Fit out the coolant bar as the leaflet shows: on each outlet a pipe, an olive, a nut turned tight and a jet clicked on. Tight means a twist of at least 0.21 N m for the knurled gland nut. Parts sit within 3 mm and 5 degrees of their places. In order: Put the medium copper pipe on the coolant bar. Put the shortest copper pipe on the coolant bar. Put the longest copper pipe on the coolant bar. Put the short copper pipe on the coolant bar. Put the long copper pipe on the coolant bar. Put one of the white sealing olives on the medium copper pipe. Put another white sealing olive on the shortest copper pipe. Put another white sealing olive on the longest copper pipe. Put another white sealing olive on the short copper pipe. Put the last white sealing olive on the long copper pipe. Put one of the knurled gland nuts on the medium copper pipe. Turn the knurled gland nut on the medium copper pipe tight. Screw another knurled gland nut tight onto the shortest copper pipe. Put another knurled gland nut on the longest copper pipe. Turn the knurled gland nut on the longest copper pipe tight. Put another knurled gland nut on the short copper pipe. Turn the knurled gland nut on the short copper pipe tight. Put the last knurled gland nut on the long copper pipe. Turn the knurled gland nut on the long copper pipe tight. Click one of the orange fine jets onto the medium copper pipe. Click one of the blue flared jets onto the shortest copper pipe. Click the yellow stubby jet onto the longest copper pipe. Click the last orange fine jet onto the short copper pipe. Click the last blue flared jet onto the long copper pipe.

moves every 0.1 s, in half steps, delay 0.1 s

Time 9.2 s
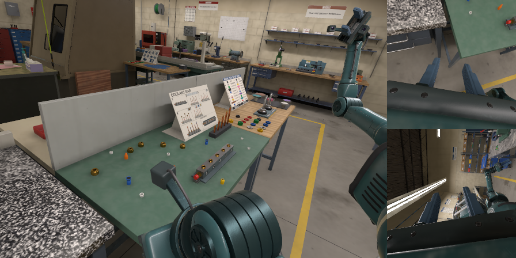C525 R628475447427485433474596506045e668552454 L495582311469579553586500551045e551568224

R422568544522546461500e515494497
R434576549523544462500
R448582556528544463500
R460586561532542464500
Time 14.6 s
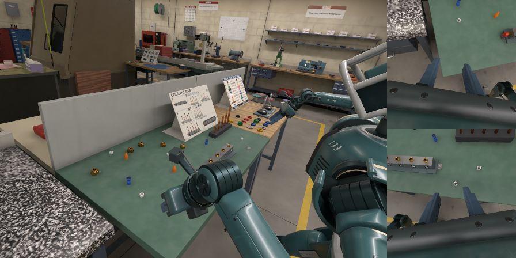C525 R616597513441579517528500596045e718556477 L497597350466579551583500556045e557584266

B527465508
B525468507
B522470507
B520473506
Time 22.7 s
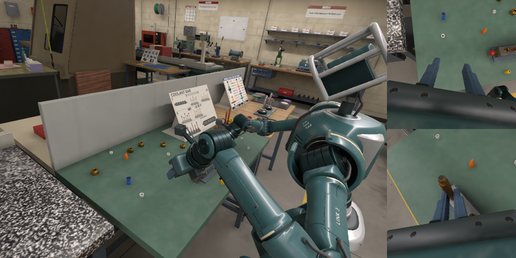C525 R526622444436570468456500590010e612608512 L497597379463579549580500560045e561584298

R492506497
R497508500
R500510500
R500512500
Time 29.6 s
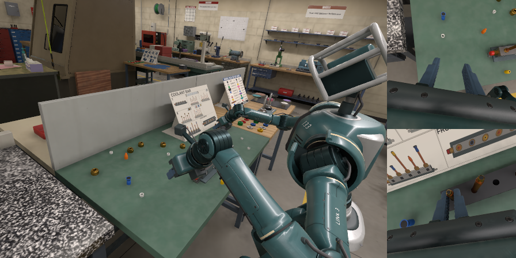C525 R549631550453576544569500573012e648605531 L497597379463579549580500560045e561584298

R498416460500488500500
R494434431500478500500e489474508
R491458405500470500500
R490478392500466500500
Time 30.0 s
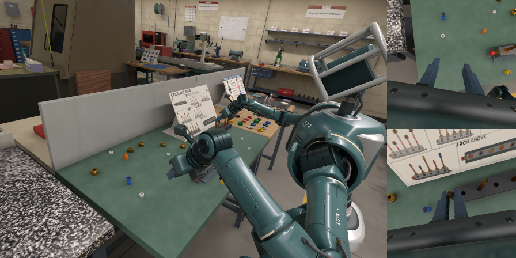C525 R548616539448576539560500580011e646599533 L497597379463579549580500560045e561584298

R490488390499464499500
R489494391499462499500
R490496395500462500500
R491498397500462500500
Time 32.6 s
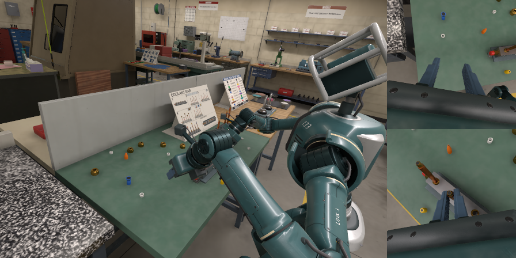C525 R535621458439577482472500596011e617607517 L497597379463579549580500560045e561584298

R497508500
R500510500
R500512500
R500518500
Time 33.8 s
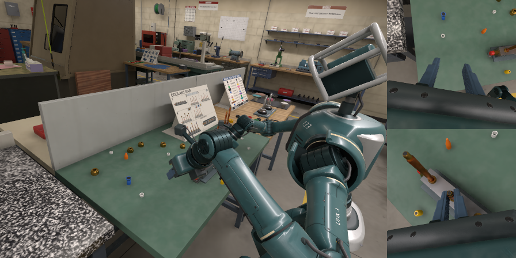C525 R534628457439577482472500596011e619610516 L497597379463579550580500560045e561584298

hold
hold
hold
hold
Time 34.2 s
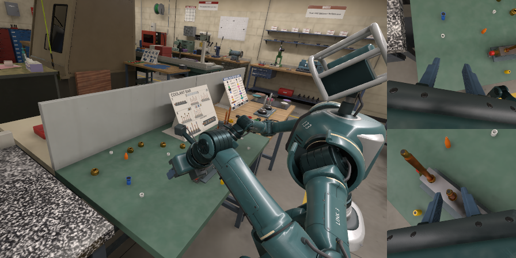C525 R534629457439578483472500596038e619610516 L497597379463579550580500560045e561584298

R513488504
R534468512
R558460530500502500500
R576466552499508499500
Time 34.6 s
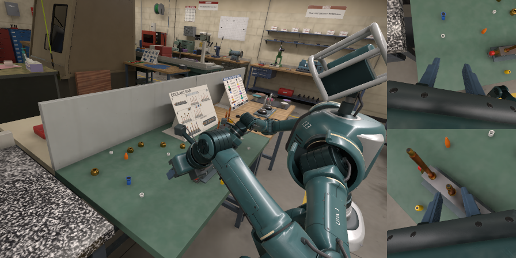C525 R539624459439577483472499596038e620609518 L497597379463579550580500560045e561584298

R580480570499512499500
R575490583500514500500
R567496591500514500500
R560498598500516500500
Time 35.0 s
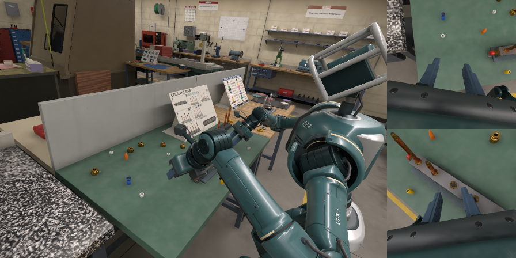C525 R555620475438577488481500598038e637606528 L497597379463579550580500559045e561584298

R552498603500516500500e613462530
R548498607500518500500e610454521
R544498608500518500500
R540498609500518500500
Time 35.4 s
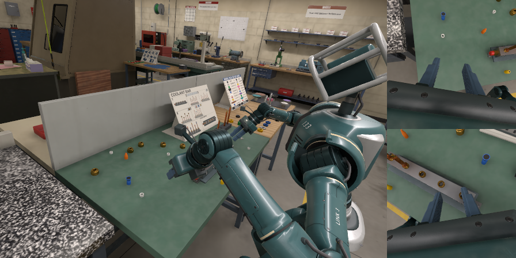C525 R565620497436577495493500600038e661599535 L497597379463579550580500559045e561584298

R537496609500518500500
R537496609500518500500
R537498609500518500500
R535498611500520500500
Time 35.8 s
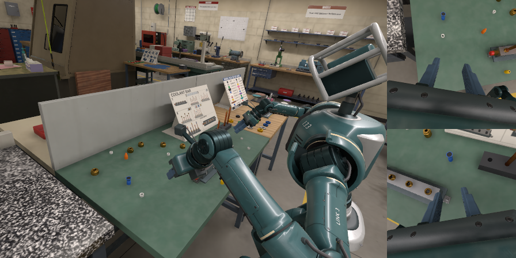C525 R573619520436577504506500600038e679589535 L497597379463579550580500560045e561584298

R534496612500520500500
R531496612501518499500
R530498614501518499500
R525498615500518500500
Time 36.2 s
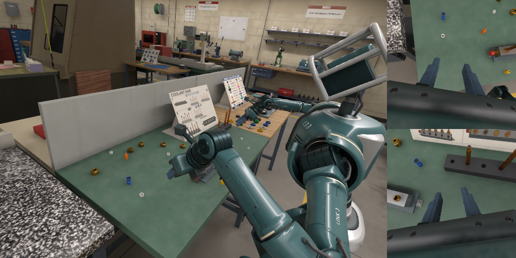C525 R580618544437577512519500598038e689582533 L497597379463579550580500560045e561584298

R520496615500518500500
R511496615501516501500
R506498615501516501500
R500502615501516499500
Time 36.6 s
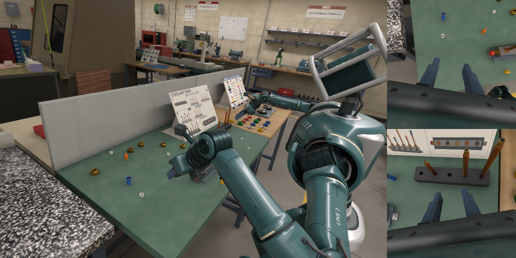C525 R583617569439577520531500595038e688582533 L497597379463579550580500560045e561584298

R496512599501514499500
R493526573500510500500
R497526545501506501500
R498514518
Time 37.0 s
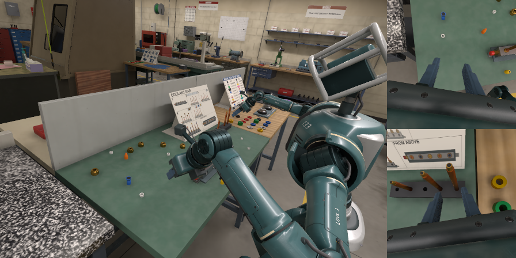C525 R583621587441577524539501592038e679588535 L497597379463579549580500560045e561584298

R500504503501502499500
hold
hold
R490518504
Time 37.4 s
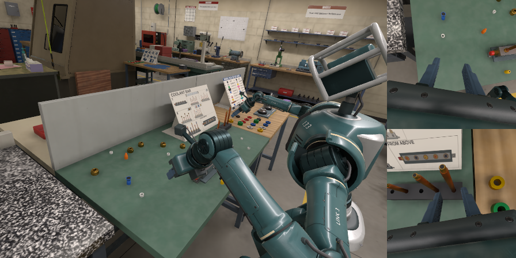C525 R583622589441577526540500592038e678589535 L497597379463579550580500560045e561584298

R483536508
R479546510e477514503
R479544510
R480540511
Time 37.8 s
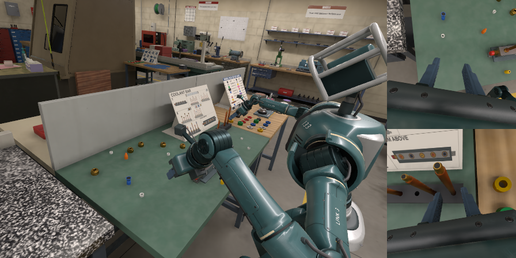C525 R579629590441577526540500592038e675591535 L497597379463579549580500560045e561584298

R483538508
R490522504
hold
hold
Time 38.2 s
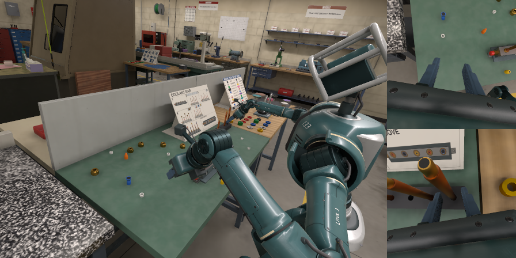C525 R576635591441577526540500592038e670594535 L497597379463579549580500560045e561584298

R501500501
hold
R500500500500500500462
hold
hold
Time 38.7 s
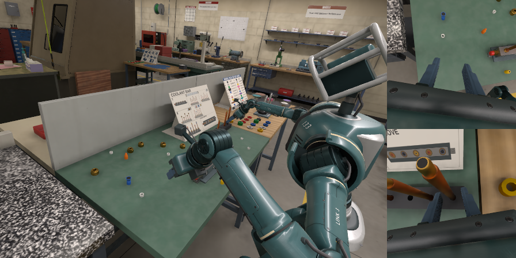C525 R576635592441577526540500592037e671594535 L497597379463579549580500560045e561584298

hold
hold
hold
hold
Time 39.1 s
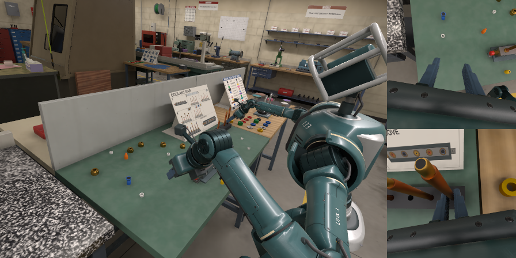C525 R576635591441577526540500592011e671594535 L497597379463579549580500560045e561584298

hold
R500484500
R500456500
R501424501501498501500
R500404500500496500500
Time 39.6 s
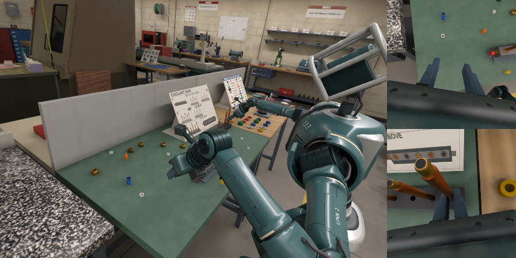C525 R576632591441577526540500592011e671593536 L497597379463579549580500560045e561584298

R500400486500492500500
R502410465500486500500
R505432439500484500500
R507460412500482500500
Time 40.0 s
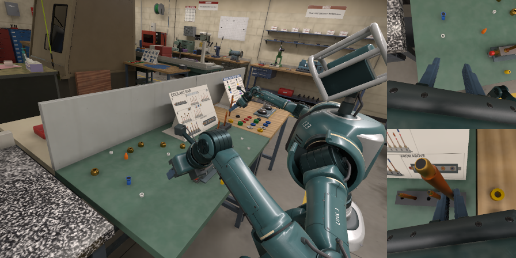C525 R576612588440577523535500594011e671587537 L497597379463579549580500560045e561584298

R508484397499480499500
R510494390497480500500
R509498388497478500500
R509500388500478500500
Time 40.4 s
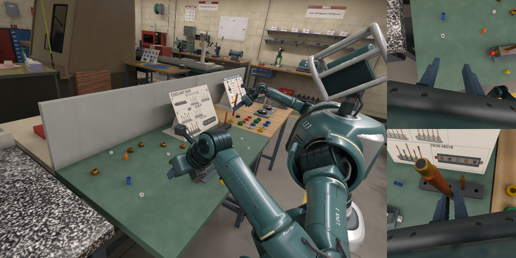C525 R578606568437577514522500598011e681583535 L497597379463579549580500560045e561584298

R507502387500478500500
R509502386497478500500
R509502388497476500500
R506502388499476501500
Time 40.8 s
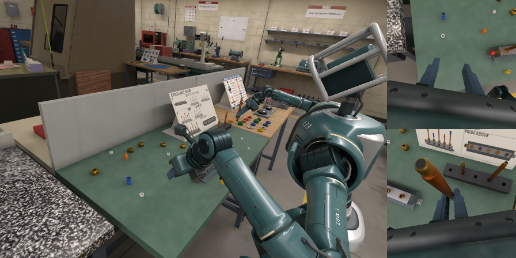C525 R580606544436577504506499600011e688579533 L497597379463579549580500560045e561584298

R500506388499476501500
R493508390499478499500
R482512392499478499500
R473514395500478500500
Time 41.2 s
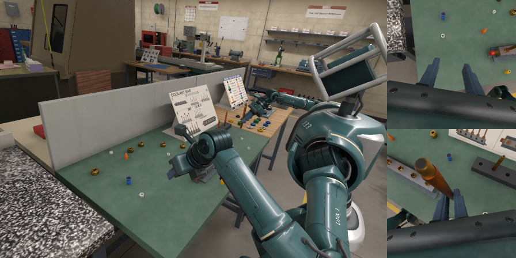C525 R581607521436577493489500599011e689579533 L497597379463579549580500560045e561584298

R463518399499478501500e432546516
R453522403499478501500
R445526412500480500500
R439528417500480500500
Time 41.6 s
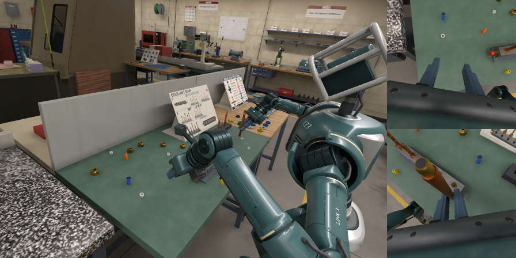C525 R574610499438576483474500596011e675589536 L497597379463579549580500560045e561584298

R433530423500482500500
R429532430500484500500
R434528438500486500500
R446524450499488501500
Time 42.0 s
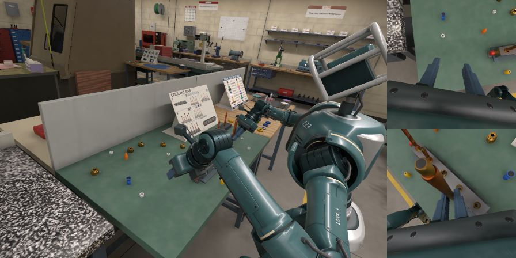C525 R560617483441577475461500592011e652600534 L497597379463579549580500560045e561584298

R465514467500492503500
R486506486
hold
R500500500
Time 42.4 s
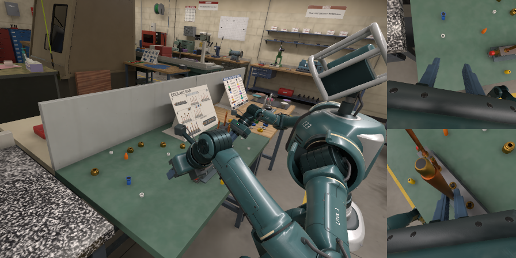C525 R552621475442577471455500589011e642604530 L497597379463579549580500560045e561584298

hold
R492502497
R477502491
R468504487
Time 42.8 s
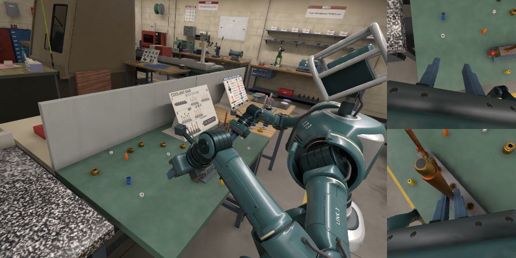C525 R551621474442576471455500589011e641605530 L497597379463579549580500560045e561584298

R466506485501500499500
R473506490
R482504493
R490506496
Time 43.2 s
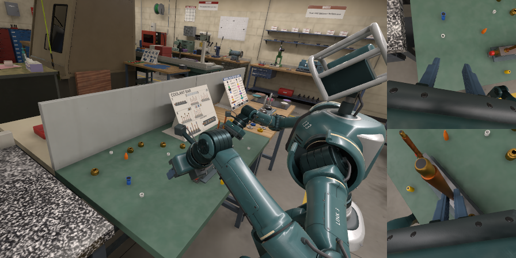C525 R544622472443577472455500589011e634605527 L497597379463579549580500560045e561584298

R496506499
R499508499
R500510500
R500514500
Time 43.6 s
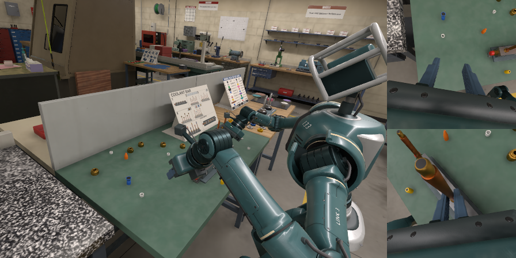C525 R543624471443577472455500589011e633606527 L497597379463579549580500560045e561584298

R501522501
R501526501
R501528501
R501522501
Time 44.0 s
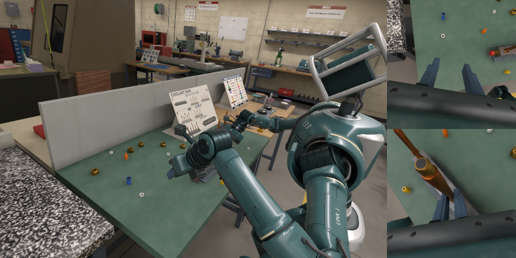C525 R543628471443577471455500589011e635608526 L497597379463579550580500560045e561584298

hold
hold
R501504501500502497527
hold
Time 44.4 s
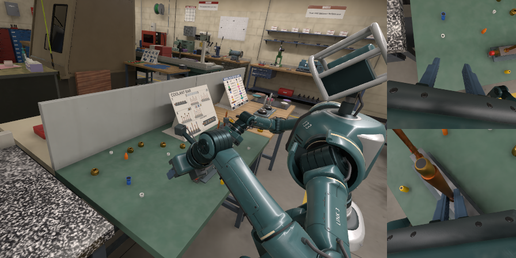C525 R543630471442577471455500589011e635609526 L497597379463579550580500560045e561584298

hold
hold
hold
hold
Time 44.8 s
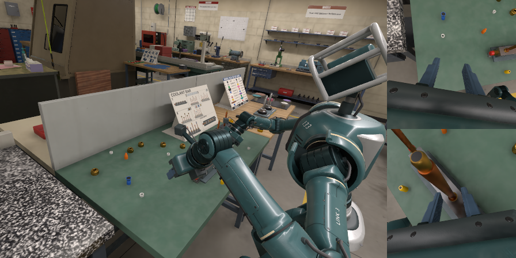C525 R543630471443577472456500590038e635609526 L497597379463579550580500560045e561584298

R511488506
R534470517
R558462536500502500500
R577470553500508500500
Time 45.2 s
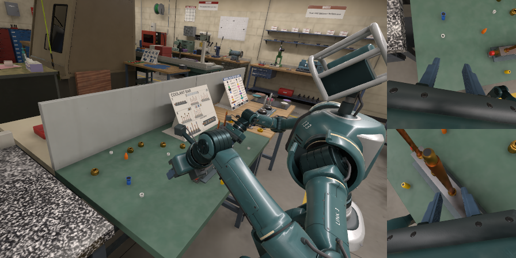C525 R548626474443577472456500590038e638608527 L497597379463579550580500560045e561584298

R577484573500514500500e606464531
R562496590500516500500e607458524
R545502604500518500500
R532504614500520500500
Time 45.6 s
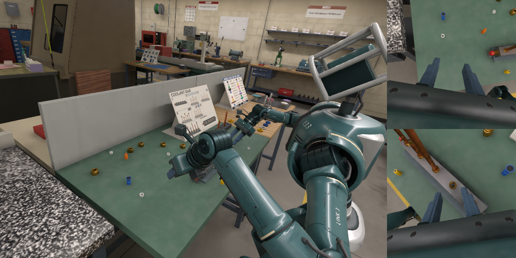C525 R562623491440577478466500594038e658600534 L497597379463579550580500559045e561584298

R524504616500520500500
R518502616500520500500
R515502616500522500500
R513502619500522500500
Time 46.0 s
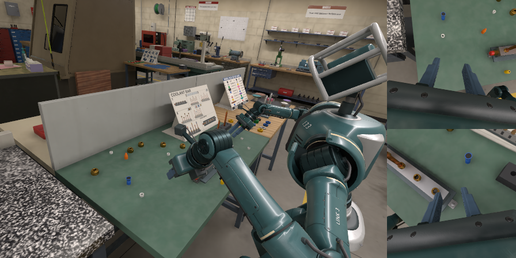C525 R567624515437577487480500598038e674593535 L497597379463579550580500560045e561584298

R507502619500522500500
R498502619500520500500
R489504617500520500500
R477506614500518500500
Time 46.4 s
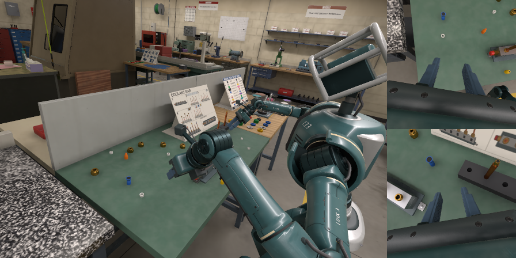C525 R567624540436577496495500600038e678590535 L497597379463579550580500560045e561584298

R475514597501516499500
R478528572503512500500
R485530542503508500500
hold
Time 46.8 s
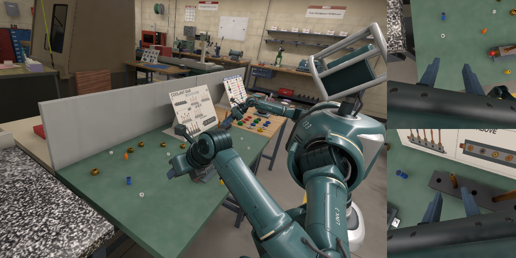C525 R563628559436577503505500600038e670594535 L497597379463579549580500560045e561584298

R497504503
hold
hold
hold
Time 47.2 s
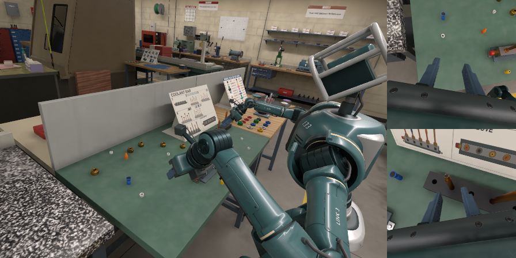C525 R562629560436577504506500600038e669595535 L497597379463579549580500560045e561584298

R484510501
R469522502
R463528502
R472526502
